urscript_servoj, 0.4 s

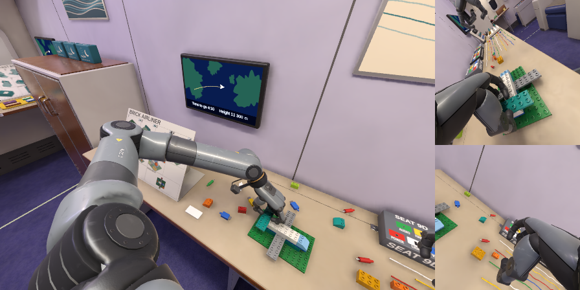R joints 29 48 -29 134 36 -94 48, 519 -139 982, 0 0 -100, 98 18 0, 25, tips 17 18 107, 27 75 109, 6 44 75, -13 40 66. L joints 45 80 -61 118 102 -43 -38, 491 194 838, 0 0 -100, -27 96 0, 14, tips 17 -24 109, 26 -66 108, 6 -44 70, -13 -41 63. Torso joints 622. Base. Head 45 35. Camera 113 62 1394, 58 58 -57, 71 -71 0
servoj([0.5077, 0.8315, -0.5009, 2.3316, 0.6278, -1.6385, 0.8402]) # right
rq_move(188) # right
set_thumb([0.017, 0.018, 0.107]) # right
set_index([0.027, 0.075, 0.109]) # right
set_middle([0.006, 0.044, 0.075]) # right
set_ring([-0.013, 0.040, 0.066]) # right
servoj([0.7836, 1.4029, -1.0630, 2.0668, 1.7751, -0.7524, -0.6635]) # left
rq_move(217) # left
set_thumb([0.017, -0.024, 0.109]) # left
set_index([0.026, -0.066, 0.108]) # left
set_middle([0.006, -0.044, 0.070]) # left
set_ring([-0.013, -0.041, 0.063]) # left
set_torso([0.622])
set_base([0.000, 0.000, 0.0000])
set_head([0.7849, 0.6109])

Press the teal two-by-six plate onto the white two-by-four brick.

rq_move(186) # right
set_ring([-0.013, 0.040, 0.067]) # right
servoj([0.7838, 1.4042, -1.0629, 2.0687, 1.7734, -0.7517, -0.6621]) # left
rq_move(184) # left
set_thumb([0.017, -0.015, 0.108]) # left
set_index([0.027, -0.073, 0.109]) # left
set_middle([0.006, -0.044, 0.075]) # left
set_ring([-0.013, -0.041, 0.066]) # left
set_base([0.000, 0.000, -0.0004])
